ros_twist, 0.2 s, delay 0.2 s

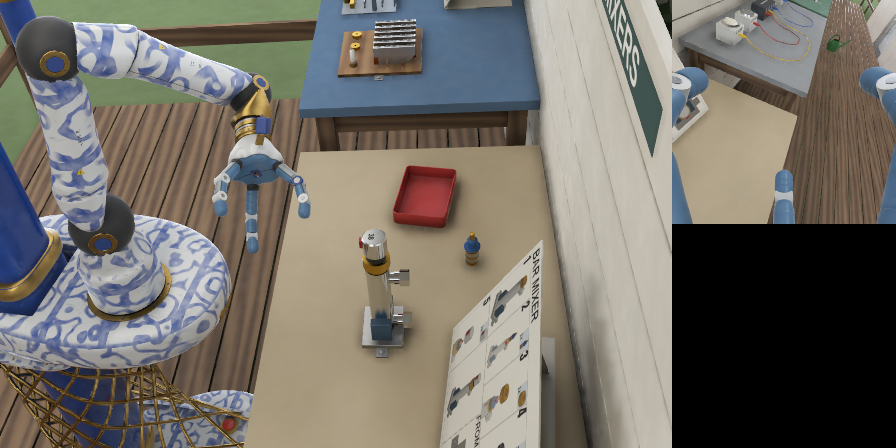R 385 -42 429, 32 -90 -28, -94 -28 -20, 124, tips 0 -70 147, 61 35 147, -61 35 147. Base. Camera 800 -828 1227, -26 68 -68, 96 25 -11

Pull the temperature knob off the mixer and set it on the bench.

twist: {linear: {x: 0.062, y: 0.073, z: -0.012}, angular: {x: 0.90, y: -1.13, z: -0.96}}
gripper: {position: 0.099}
thumb: {thumb_x: 0.000, thumb_y: 0.016, thumb_z: 0.001}
index: {index_x: -0.025, index_y: -0.014, index_z: 0.000}
middle: {middle_x: 0.025, middle_y: -0.014, middle_z: 0.000}
cmd_vel: {linear: {x: 0.000, y: 0.000}, angular: {z: 0.00}}
